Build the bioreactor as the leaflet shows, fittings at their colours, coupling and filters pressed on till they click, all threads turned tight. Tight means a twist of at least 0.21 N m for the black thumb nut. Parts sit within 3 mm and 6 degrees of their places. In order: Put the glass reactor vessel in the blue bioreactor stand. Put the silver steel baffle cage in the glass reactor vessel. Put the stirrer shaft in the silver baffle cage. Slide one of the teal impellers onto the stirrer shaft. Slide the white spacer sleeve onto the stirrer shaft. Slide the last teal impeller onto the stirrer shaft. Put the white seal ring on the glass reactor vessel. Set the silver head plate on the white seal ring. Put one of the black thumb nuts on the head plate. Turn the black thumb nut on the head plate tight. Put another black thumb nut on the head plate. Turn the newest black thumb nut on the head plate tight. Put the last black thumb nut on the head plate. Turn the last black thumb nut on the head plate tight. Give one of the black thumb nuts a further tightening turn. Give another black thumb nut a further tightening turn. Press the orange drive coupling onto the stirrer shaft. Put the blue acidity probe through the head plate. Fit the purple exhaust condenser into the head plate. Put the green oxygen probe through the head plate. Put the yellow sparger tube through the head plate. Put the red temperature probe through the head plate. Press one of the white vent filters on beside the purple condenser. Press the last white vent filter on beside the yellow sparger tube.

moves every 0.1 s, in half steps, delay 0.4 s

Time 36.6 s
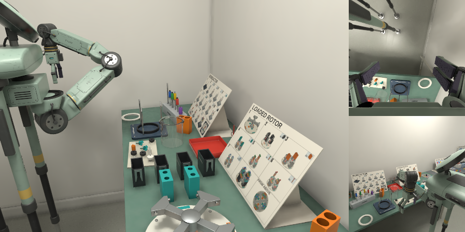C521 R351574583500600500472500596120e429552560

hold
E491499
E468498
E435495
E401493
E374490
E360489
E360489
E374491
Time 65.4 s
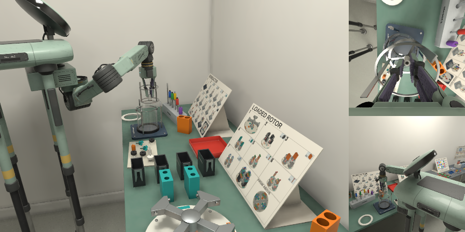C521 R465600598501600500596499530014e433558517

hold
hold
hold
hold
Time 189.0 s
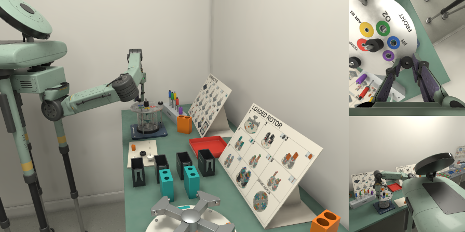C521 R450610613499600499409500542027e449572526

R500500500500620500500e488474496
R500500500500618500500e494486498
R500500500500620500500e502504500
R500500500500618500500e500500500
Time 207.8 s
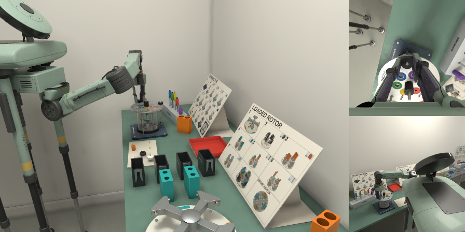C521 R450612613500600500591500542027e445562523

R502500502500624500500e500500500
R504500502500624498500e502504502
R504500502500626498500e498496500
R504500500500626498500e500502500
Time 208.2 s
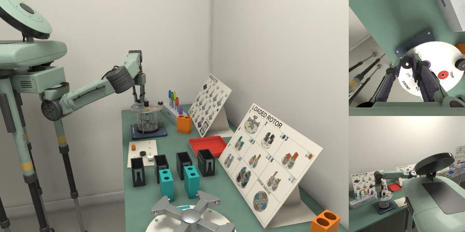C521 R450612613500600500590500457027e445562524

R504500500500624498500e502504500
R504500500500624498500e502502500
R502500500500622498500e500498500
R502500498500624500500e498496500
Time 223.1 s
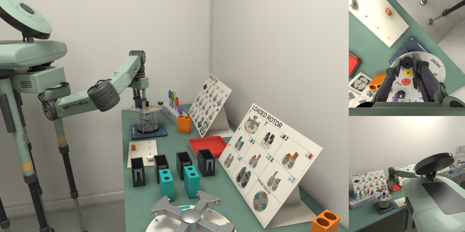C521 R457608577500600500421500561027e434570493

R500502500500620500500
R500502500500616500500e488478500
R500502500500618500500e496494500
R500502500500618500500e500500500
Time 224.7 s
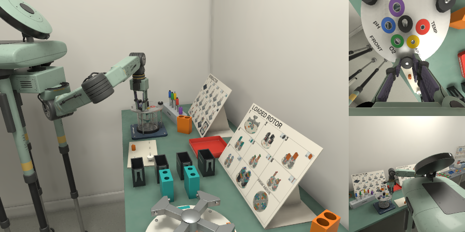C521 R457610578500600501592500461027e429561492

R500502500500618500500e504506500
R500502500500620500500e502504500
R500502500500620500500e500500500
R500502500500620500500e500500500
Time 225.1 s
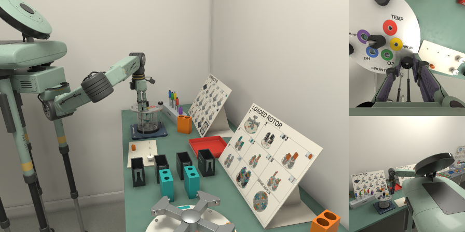C521 R457610578501600500530500405027e429561492

R500502500500618500500e496494500
R500502500500618500500e488478500
R500502500500610500500e494488500
R500502500500572500500
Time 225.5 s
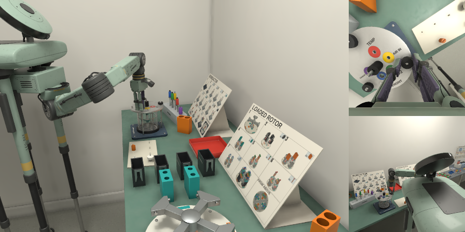C521 R457610578501600500448500414027e429561492

R500502500500528500500
hold
hold
R500502500500450500510e514528498
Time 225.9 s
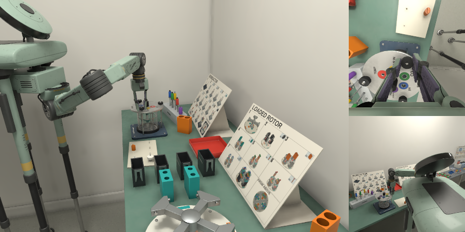C521 R457611578500600499402500481027e428559493

R500502500500402500500
R500502500500380500500
R500500500500378500500
R500500500500376500500e512524502
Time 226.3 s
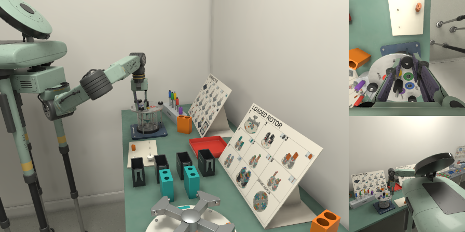C521 R457611578500600499400500493027e428559493

R500500502500378500500e506510502
R498500500500380500500e500502500
R500500500500380500500e498498500
R500500500500380500500e500500500
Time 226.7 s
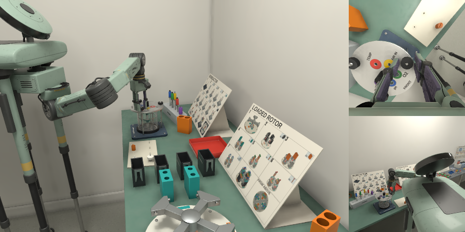C521 R457611578501600500434500425037e433569493

R500500500500380500500e498494500
R500500500500376500500
R500500500500378500500e500500500
R500500500500378500500e500500502
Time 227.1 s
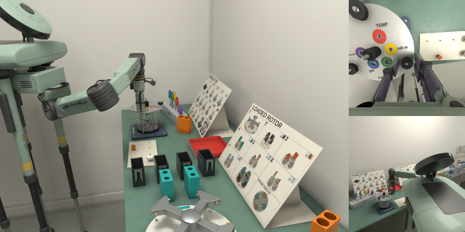C521 R457611578500600500516500401037e433570492

R500500500500378500500e498494500
R500500500500376500500e500498502
R500500500500380500500e500498500
R500500500500378500500e498496500
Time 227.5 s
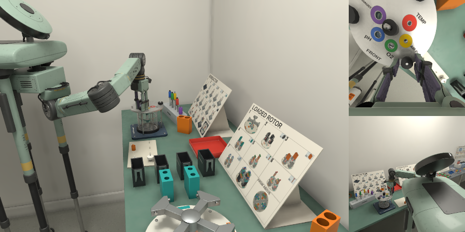C521 R457611578500600501586500449037e434571493

R500500500500380500500e500498502
R500500500500378500500e498496500
R500500500500376500500e504508502
R500500500500378500500e502500502
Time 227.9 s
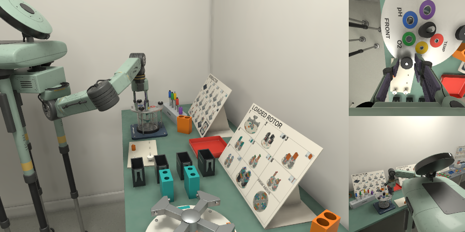C521 R457611578500600500594500535037e433570493

R500500500500378500500e502500502
R500500500500376500500e498496500
R500500500500376500500e502506502
R500500500500376500500e502502502
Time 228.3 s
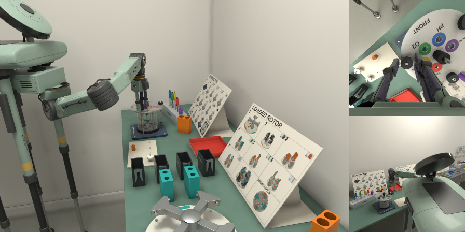C521 R457611578500600500533500594037e433570493

R500500500500388500500
R500500500500426500500
R500502500500482500484
R500500500500544500500e490478498
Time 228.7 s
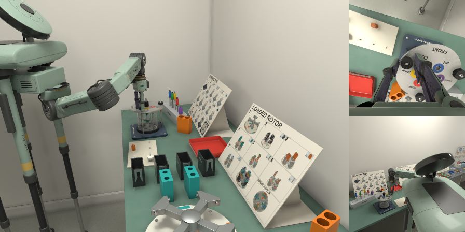C521 R457611578500600500448500585037e434570493

R500500500500594500500
R500500498498618500500
R500500500500624500500e472442498
R500500500500622500500e482466498
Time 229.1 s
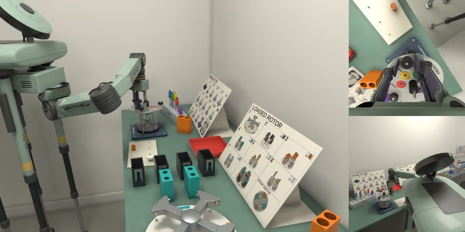C521 R457611578500600500412500548036e435573493

R500500500500624500500e494490500
R500500500500622500490e500502500
R500500500500622500500e500502498
R500500500500622500500e498496500
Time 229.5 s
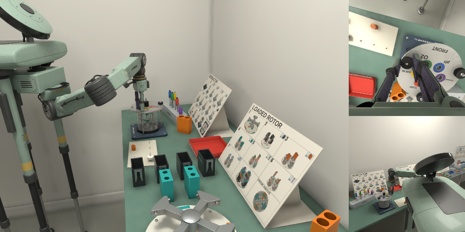C521 R457611578499600500470500595028e430563493

R500500500500624500500e500500500
R500500502500624500500e502504500
R500500502500626500500e500500500
R500500502500626500500e502502502
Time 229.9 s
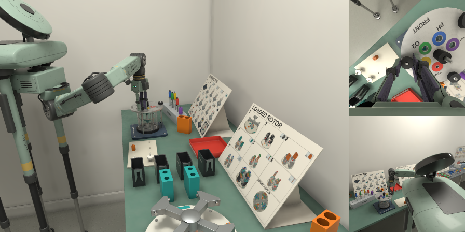C521 R457611578499600500555500583027e429562492

R500500500500624500500e496494500
R502500500500624500500e500500500
R502500500500622500500e504506500
R502500500500622500500e500498502
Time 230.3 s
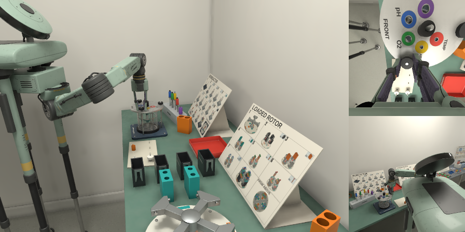C521 R457611578499600500600501509027e429562492

R502500500500622500500e500500502
R502500500498624500500e498494502
R502500500498624500500e500496502
R502500500500626498500e504506500
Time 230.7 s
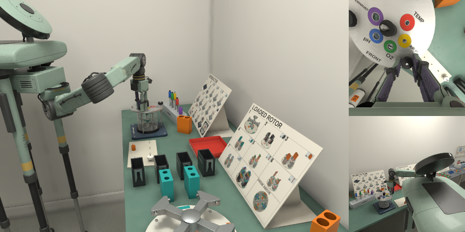C521 R457611578500600501569501428027e429562492

R500500500500626498500e500500500
R500500500498622500500e500498502
R500500500498622500500e492484502
R500500500500622500500e494486502
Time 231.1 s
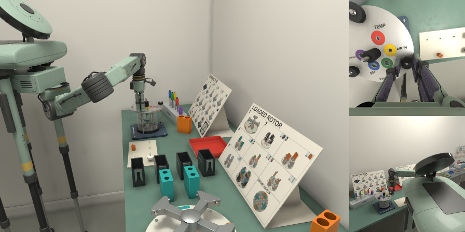C521 R457611578500600500489500401027e429561492

R500500500500616500500e494484502
R500500500500572500500
R500500500500528500500
hold
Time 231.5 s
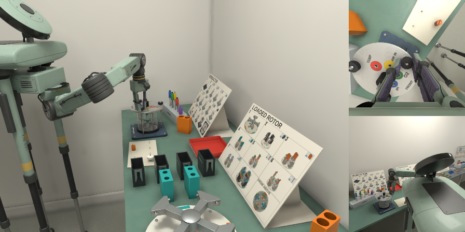C521 R457611578500600500415500447027e429561492

hold
R500498500500450500510
R500498500500400500500e524548500
R500498500500378500500
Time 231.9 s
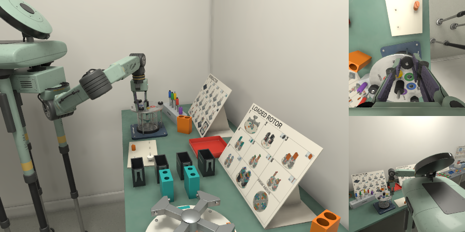C521 R457611578500600500400500499027e428558493

R500500500500380500500
R500500500498376500500e514528500
R500502500498376500500e508516500
R498500500500376500500e500500500
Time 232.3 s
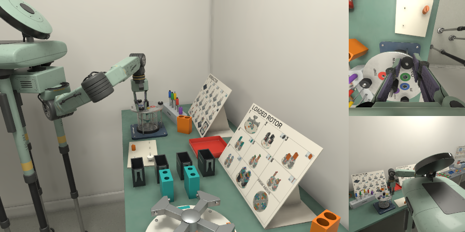C521 R457611578500600500406500465031e430563492

R500500500500376500500e498498498
R500500500500376500500e498496500
R500500500500376500500e504508502
R500500500500376500500e502506500
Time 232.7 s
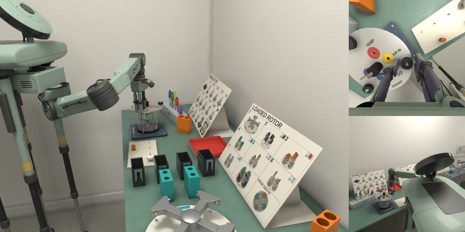C521 R457611578501600500466500406037e433570493

R500500500500376500500e500500500
R500500500500378500500e500500500
R500500500500378500500e498494500
R500500500500376500500e500500500
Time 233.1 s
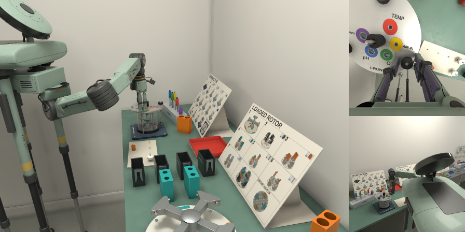C521 R457611578500600500552500415037e433570493

R500500500500374500500e498496500
R500500500500376500500e500498502
R500500500500378500500e500498502
R500500500500378500500e502504500
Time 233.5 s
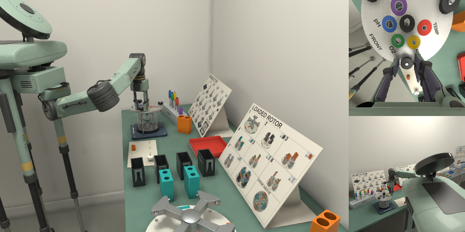C521 R457611578500600501599500487037e433570493

R500500500500378500500e504504504
R500500500500378500500e500496502
R500500500500376500500e502500504
R500500498500376500500e498494502
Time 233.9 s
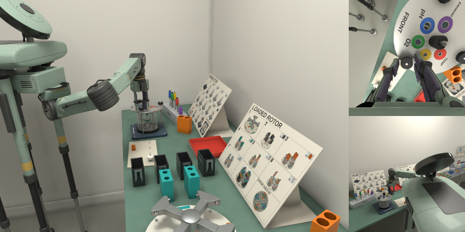C521 R457611578500600500572500570037e433570493

R500500500500374500500
R500500500500376500500e506512502
R500500502500384500500e502504500
R500500498498424500500
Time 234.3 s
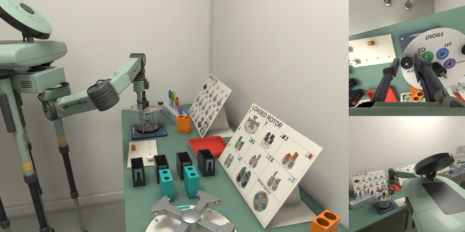C521 R457611578500600500492500600037e434570493

R500500500500478500484
R500500500500544500500
R500500500500596500500
R500500500500618500500e474446496
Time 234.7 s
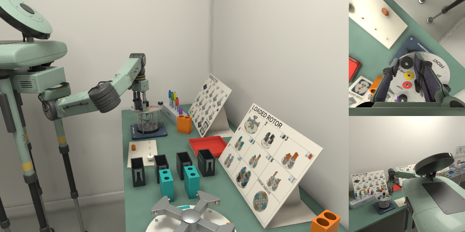C521 R457611578500600500419500558037e434571493

R500500500500624500500
R500500500500624500500e486474498
R500500500500624500491e500502500
R500500500500624500500e500500500
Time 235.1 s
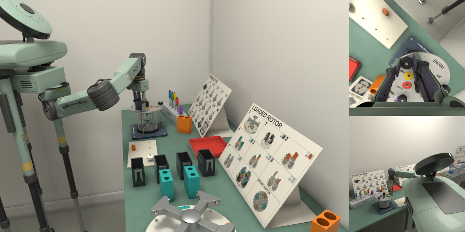C521 R457611578500600499432500573027e433568493

R500500500500624500500e500502500
R500500500500624500500e496494500
R500500500500624500500e498498500
R500500500498622500500e504506500
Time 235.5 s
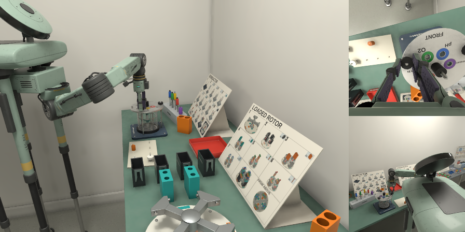C521 R457611578499600500514500599027e430562492

R500500500500622500500e500500500
R500500500500624500500e500500500
R500500500498622500500e500496502
R500500500500624500500e500498502
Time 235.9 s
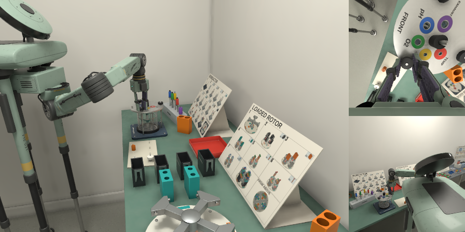C521 R457611578500600501586500551026e429561492

R500500500500622500500e504506502
R500500500500626500500e500498502
R500500500500626500500e500498502
R500500500500622500500e500498502
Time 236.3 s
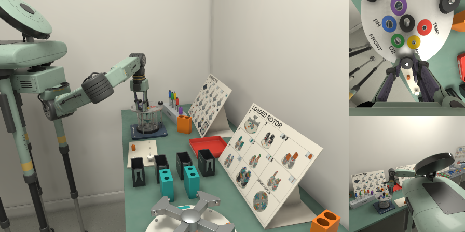C521 R457611578500600501594500465026e429562492

R500500500500622500500e500498502
R500500500500622500500e504504502
R500500500500622500500e502502502
R500500500500622500500e500498502
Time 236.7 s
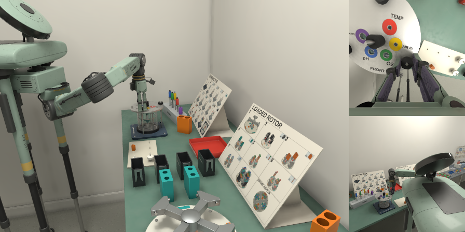C521 R457611578501600500531500405026e429562492

R500500500500622500500e496490502
R500500500500626500500e496490502
R500500500500618500500
R500500500500574500500e490480502
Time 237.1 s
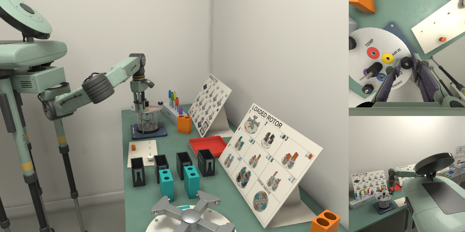C521 R457611578501600500446500416026e429562492

R500500500500528500500
hold
hold
R500500500500450500510
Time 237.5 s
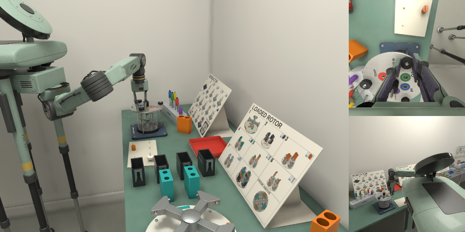C521 R457612578500600499401500487026e428559493

R500500500500402500500
R500500500500378500500e530560500
R500500500500378500500
R500500500500378500500e518538504
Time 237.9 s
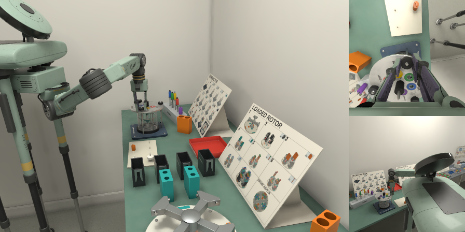C521 R457612578500600499400500500026e428558493

R500500500500376500500e508516502
R500500500500378500500e498496500
R500500500500378500500e500500500
R500500500500376500500e498496500
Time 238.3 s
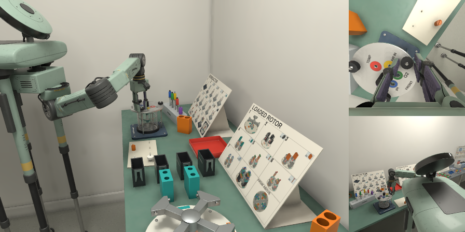C521 R457611578500600500429500430037e433568492

R500500500500376500500e504508502
R500500500500376500500e500500500
R500500500500376500500e500500500
R500500500500376500500e498496500
